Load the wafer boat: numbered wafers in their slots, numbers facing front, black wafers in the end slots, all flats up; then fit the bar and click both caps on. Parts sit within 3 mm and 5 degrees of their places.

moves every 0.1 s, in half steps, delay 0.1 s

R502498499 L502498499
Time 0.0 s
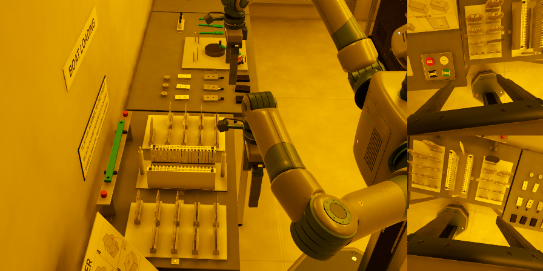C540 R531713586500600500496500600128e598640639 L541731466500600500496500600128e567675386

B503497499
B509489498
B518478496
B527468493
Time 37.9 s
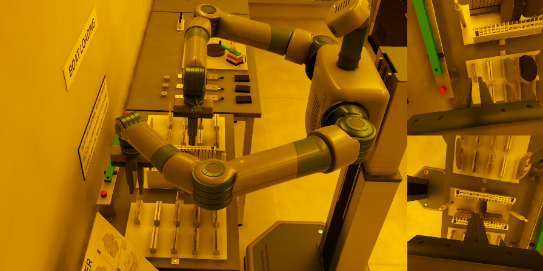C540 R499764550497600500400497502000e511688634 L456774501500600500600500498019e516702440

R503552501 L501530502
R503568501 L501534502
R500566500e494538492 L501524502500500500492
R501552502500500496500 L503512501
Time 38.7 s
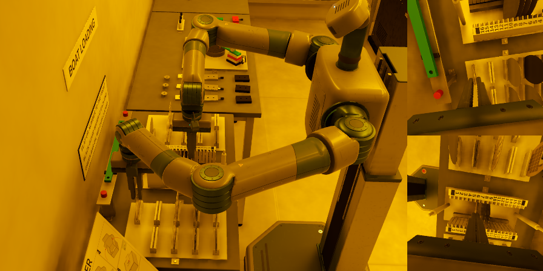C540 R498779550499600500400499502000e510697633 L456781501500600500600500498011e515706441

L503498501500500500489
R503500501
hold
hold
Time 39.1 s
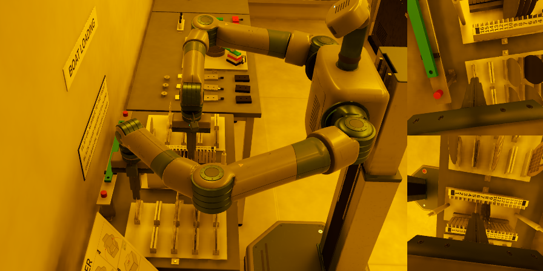C540 R498779550500600501400500502000e510697633 L456781501500600500600500498000e515706441

R503500501500500500510
R503500501500500500507
L503494501
R499498503 L501474502
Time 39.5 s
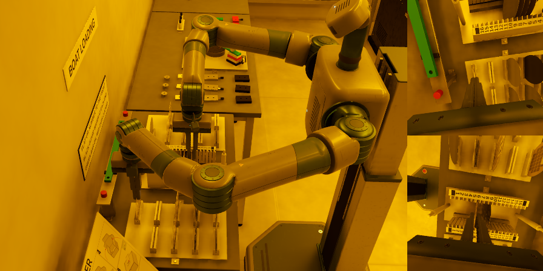C540 R499779550500600501400500502004e510697632 L456780501500600500600500498000e515706441

R501492502 L503448501
R503472501 L505418502e498456505
R503454503 L511400506e503446501
R501436511 L526390519e503442503
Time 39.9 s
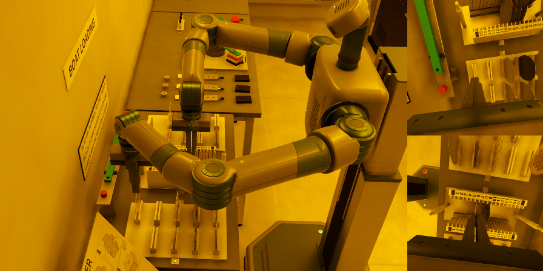C540 R498777550500600501400500502004e510696633 L456771501500600500600500498000e516702440

R496432524 L546394534e502448505
R485444553 L572416551e502458505
R477464583499500498515 L589442565500500500500e502466505
R470484608 L601472572
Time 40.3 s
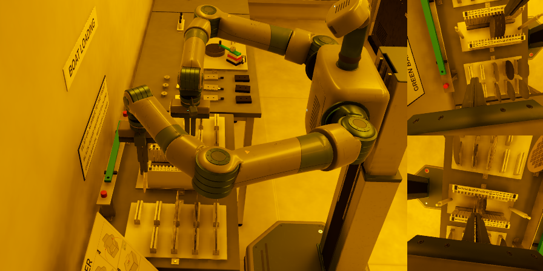C540 R496766556500600501400500502006e512689637 L465753508500600500600500498000e517691440

R467496621 L606486577500500500500
R466502623 L607496576
R466504623501500502500e545508589 L608500578
R467504621 L607500581
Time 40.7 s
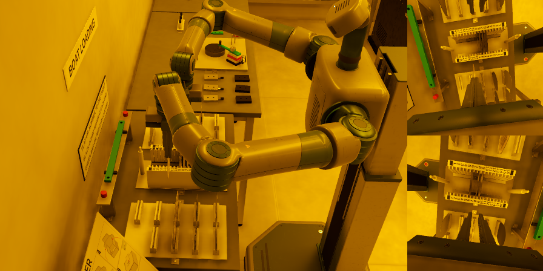C540 R490766577501600500400501502019e518690655 L483751521499600500600501499000e516688442

R465504621 L601500586500500500500
R465504621 L582500597e473488576
R464504622 L559508605e470492593
R465504621 L532528595e472508588
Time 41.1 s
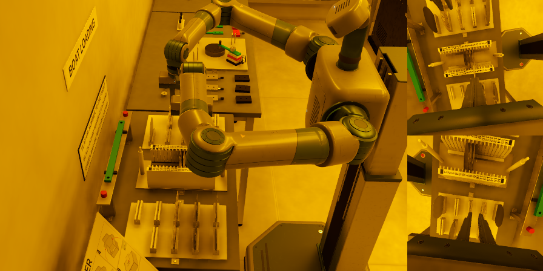C540 R483767599500600500400500502019e527692670 L499751537498600500600502499000e513686452

R466506619 L515550572502500499500
R470512608 L506558541
R474516591 L501552517
R482522566 L502536504501502502500
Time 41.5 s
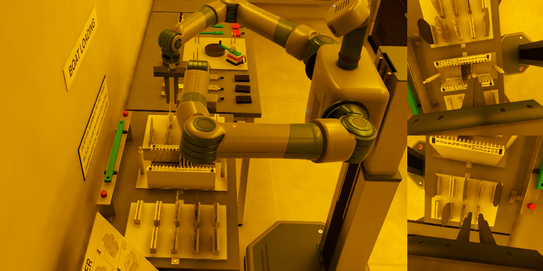C540 R477769621500600500400500502019e536695680 L502760550498600500600501499000e508689465

R489526543 L502522499
R495524522e501510502 L504510498501500502500
R500518509e497504497
R500508500
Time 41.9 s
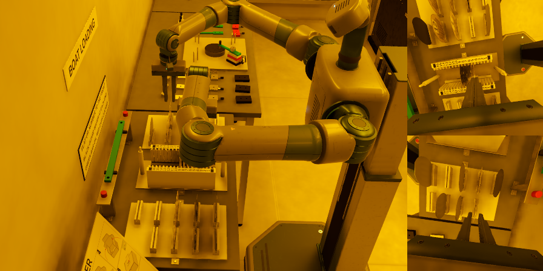C540 R474774629500600500400500502019e539697684 L502764551498600500600502498000e508692466

hold
hold
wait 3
R503496497 L503498497
R502496495 L502498495
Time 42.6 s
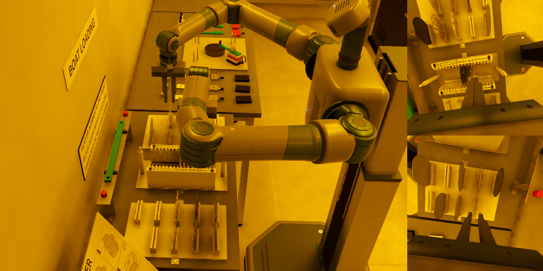C540 R474774629500600500400500502019e539697684 L502764550498600500600502498000e508692466

hold
hold
hold
hold
R503514497 L501526497
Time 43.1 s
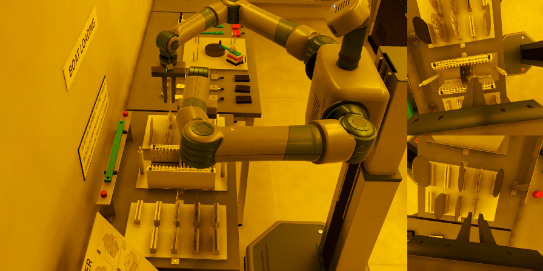C540 R474774628500600500400500502019e538697684 L502764550497600500600503498000e508692465

R503530497 L499552498
R501536497 L499568498
R502526499500500500492 L499564498
R502512499 L501550497501500497500
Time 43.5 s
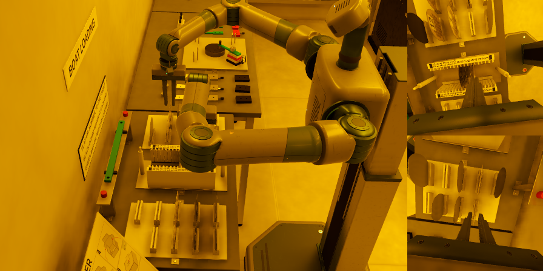C540 R474779628500600500400500502019e538699683 L502772550498600500600502498000e507697465

R504502498 L501536497500500496500
L501518497
L502508499
L502500499
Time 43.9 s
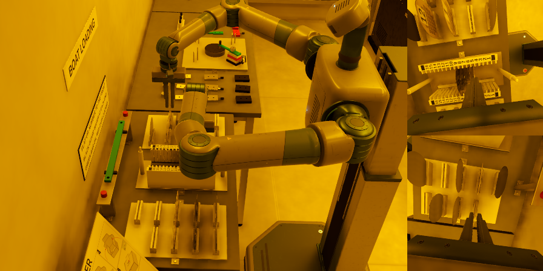C540 R474780628500600500400500502011e538700683 L501779550500600500600500498000e507703466

R502498499500500500489
hold
L501500497
hold
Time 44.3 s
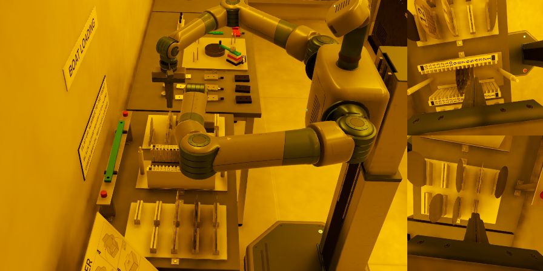C540 R474780628500600500400500502000e538700683 L501779550500600500600500498000e507703466

L501500497500500500510
L501500497500500500507
hold
L499500498
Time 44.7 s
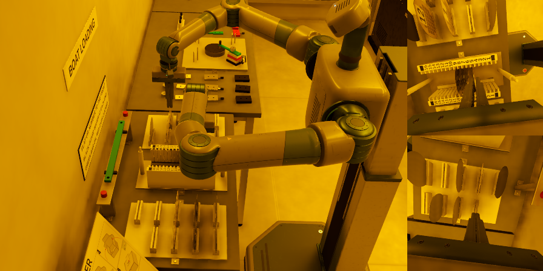C540 R474780628500600500400500502000e538700684 L502779550500600500600500498004e507703466

R501494497
R504476498 L504496498
R503450497 L504490498
R503422497 L504474498
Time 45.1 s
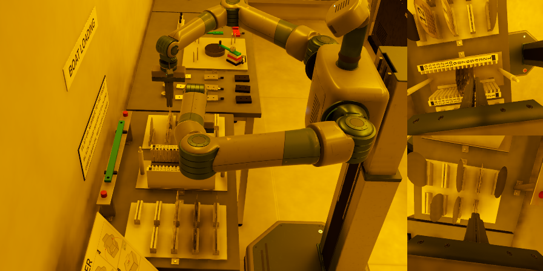C540 R474778628500600500400500502000e538700684 L501780550500600500600500498004e507703466

R504402489e497454493 L503456497e503470497
R507394473e490448483 L504438489
R510394449e480448472 L507430477
R514414421e467458458 L513442446
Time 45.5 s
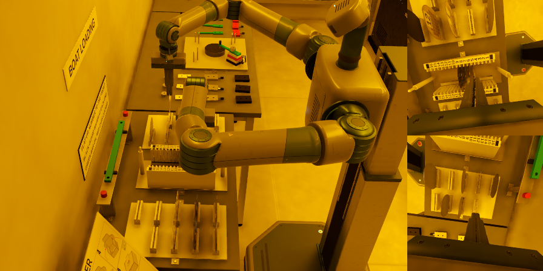C540 R475762625500600500400500502000e538692683 L502771549500600500600500498004e507698465

R518438399e458466447 L521462416500500500515
R522466384e451474437 L527486391
R522484375499500498500 L529498381
R522494375499500498500 L529502377
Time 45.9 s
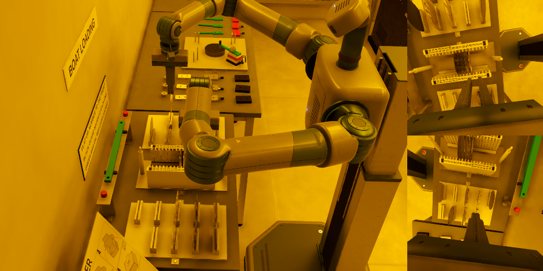C540 R478751608500600500400500502000e532685675 L505765534499600500600501498019e511693452

R522498375 L531504376
R525500376e448492416 L532504378
R524498375499500498500e450490411 L532504378
R522498375e452492405 L532504378
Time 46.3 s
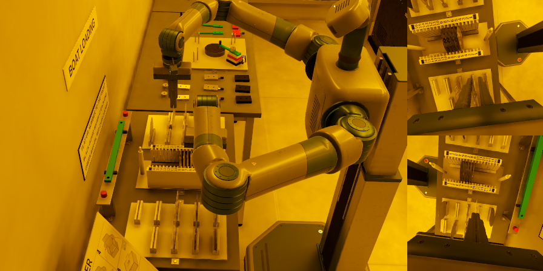C540 R482751585501600500400501502000e523683661 L510766512499600500600501498019e522695430

R519498377e455496402 L530504378
R514502377e459496396 L530506378
R509508381 L529506381
R506528403 L528510393
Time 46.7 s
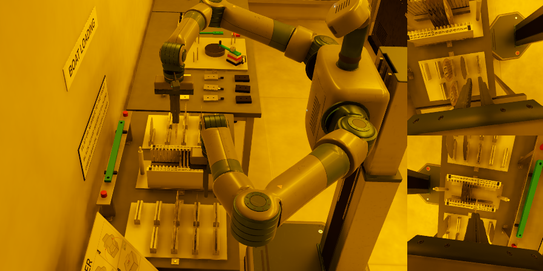C540 R485752562502600500400502502000e515681644 L516767489500600500600500498019e538697410

R503548430 L524516408
R501556464499500498500 L518524434e564514453
R500552487 L512530459e541512470
R501536497 L506524480
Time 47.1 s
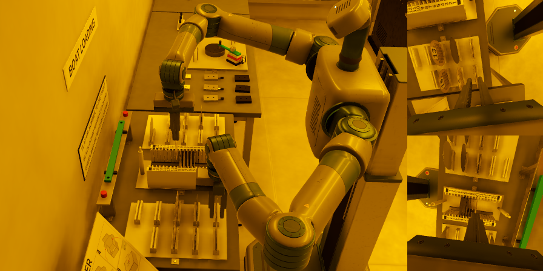C540 R485760550502600501400502502000e511685631 L520771473500600501600500498019e555700397

R501522502 L503518492
hold
R503502503 L503502501
hold
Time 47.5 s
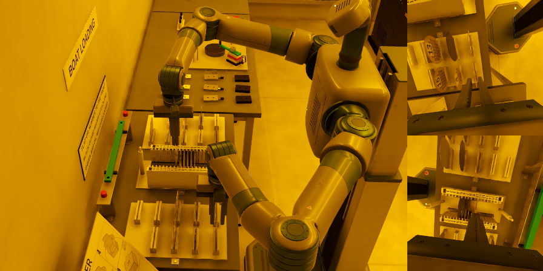C540 R485764550503600500400503502000e510688630 L520774471500600500600500498019e557701395

hold
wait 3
R502498504 L502498504
R502500505 L501498506
hold
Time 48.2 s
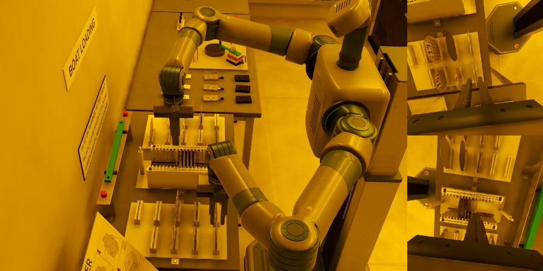C540 R485764550502600500400502502000e510688630 L520774471500600500600500498019e557701395

hold
hold
hold
R503524503 L503514501
R503550503 L503530503
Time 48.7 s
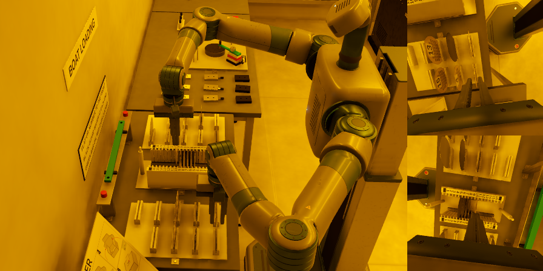C540 R485764550502600500400502502000e510689631 L520775472500600500600500498019e557701396

R503568503 L503534503
R503562501 L501524502500500500492
R504550500499500503500 L503512501
R505536502498500505500e499514498 L503504501
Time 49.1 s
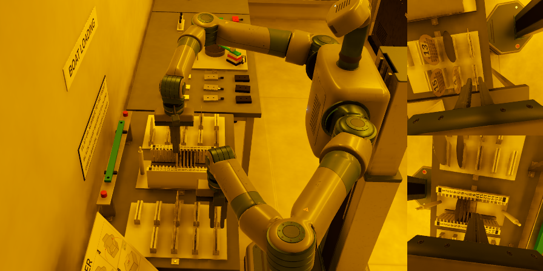C540 R485774550503600500400503502000e509695630 L520780472500600500600500498015e556704396

Re500506500 Le496500500
R503506503499500503500
hold
L501498502500500500489
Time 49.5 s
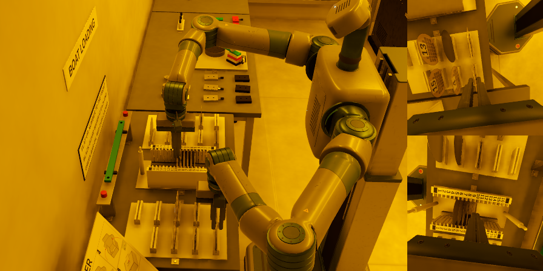C540 R485779550500600500400500502000e509697631 L520781472500600500600500498011e556704396

hold
R501502502
hold
R501502502500500500510
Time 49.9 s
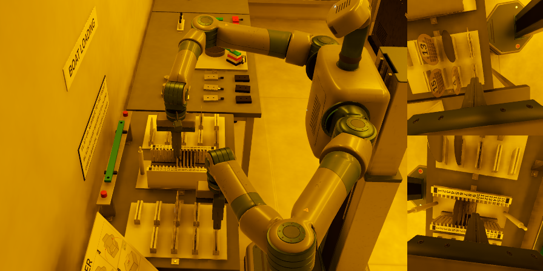C540 R485779550500600500400500502000e509697631 L520781472500600500600500498000e556704396

R503502503500500500507
hold
hold
hold
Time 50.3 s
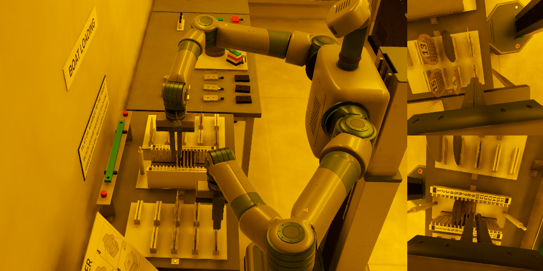C540 R485779550500600500400500502009e509697631 L520781472500600500600500499000e556704396

hold
L503494501
R501496502 L503476501
R501490502 L502450504
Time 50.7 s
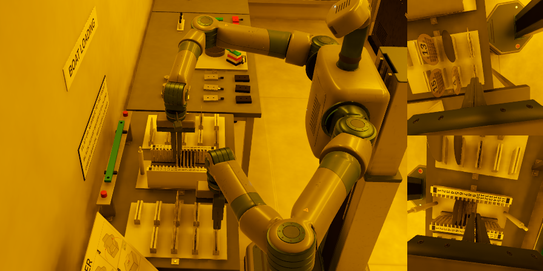C540 R485780550500600500400500502004e509697631 L520780472500600500600500498000e557704396

R503474501 L501422506
R503458503 L498404510
R502442508 L488396523
R497434517 L479398540e458444533
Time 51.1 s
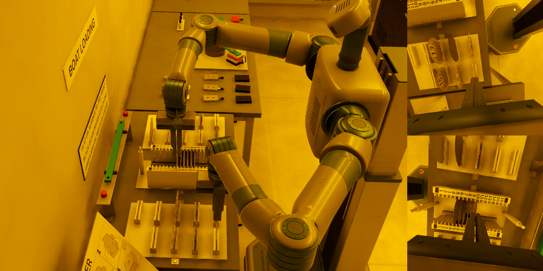C540 R486776550500600500400500502004e510695631 L520769472500600500600500498000e557699396

R491442544 L464416565e431448556
R486462575500500500515 L451438586
R480482600e524490572 L443464601
R477496609 L439482607
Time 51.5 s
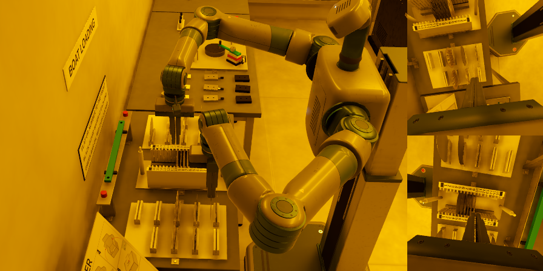C540 R484766557500600500400500502012e512690637 L514753482500600500600500499000e546690404

R476504612 L439494607500500500500
R478506611 L439500607
R478506611 L439500607e424490603
R478508611 L439498607
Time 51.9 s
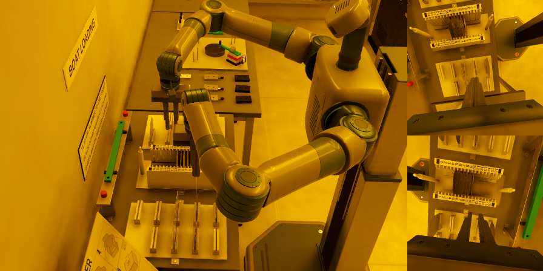C540 R479766577500600499400500502019e517690653 L502751501501600500600499499000e529687422

R480514601 L439496607500500500500
R484522586e525516546 L439498607
R489528562e519512531 L442498608
R492530541e510512517 L448500607
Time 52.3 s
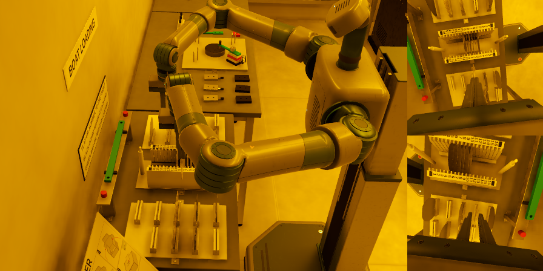C540 R475769595500600499400500502019e524693665 L490751521502600499600498499000e517686441

R498524519e503516507 L463502611
R501514506 L476508612503500501500
R503506501 L490530595
L498550567
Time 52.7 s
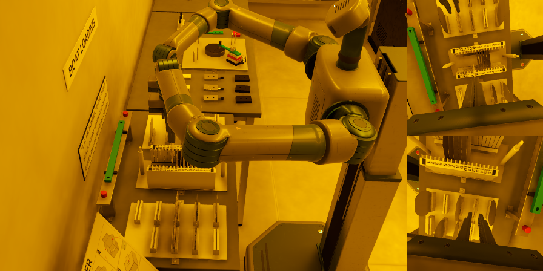C540 R474774601500600500400500502019e525695668 L482752541502600499600498498000e509686462

L503556536
L502550514
L503534503500500500500
L502522499e498510505
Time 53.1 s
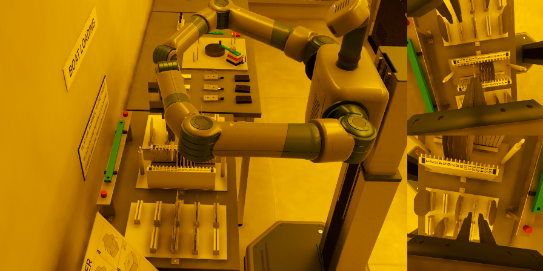C540 R474774601500600500400500502019e525695668 L482761551502600500600498498000e507692470

hold
hold
L504498498
R501498497
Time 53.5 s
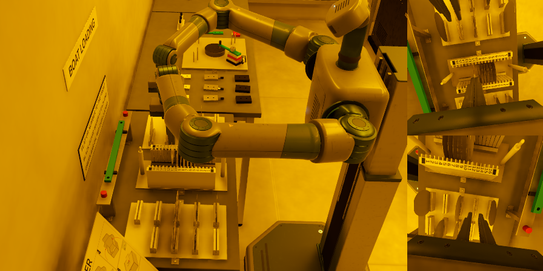C540 R474774601500600500400500502019e525695668 L482764551502600500600498498000e507692470

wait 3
R503498497 L503498497
R502498495 L502498495
L502498495
hold
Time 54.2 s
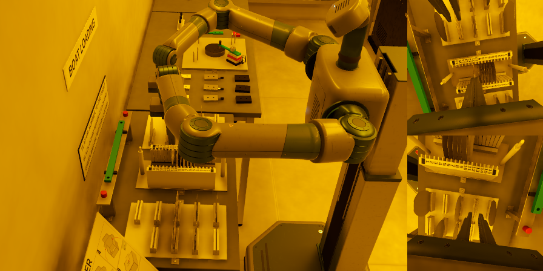C540 R474774600500600500400500502019e525695667 L482764551502600500600498498000e507692470

hold
hold
R504514498 L504524498
R504530498 L504552498
R504534498 L505568498
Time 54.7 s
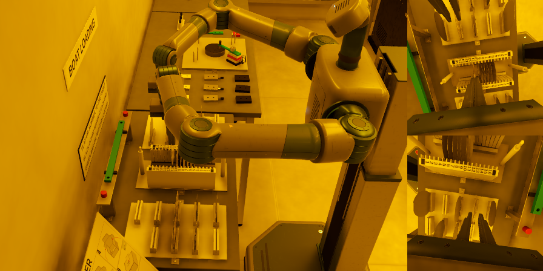C540 R474775600500600500400500502019e525696667 L482765550502600500600498498000e507693470

R501524497500500500492 L504564498
R501512497 L504550498502500504500
L504536498
L504518498502500505500
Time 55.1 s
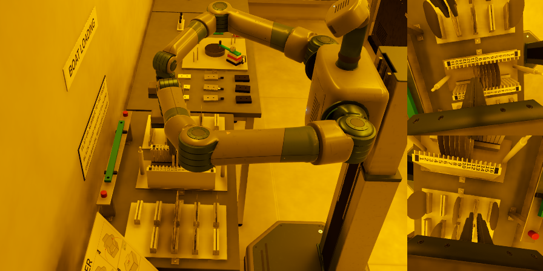C540 R474780600500600500400500502011e525699667 L482777550502600500600498498000e506700470

R502498499
hold
R502498499501500502489
hold
